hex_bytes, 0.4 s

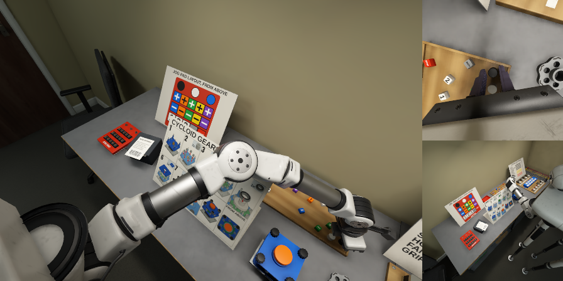R 468 696 183, 34 94 -7, -17 -1 -99, 28. Base. Camera 727, 2 74 67, 100 -2 0

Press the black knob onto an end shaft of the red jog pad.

7FF801804800800800E28800800800
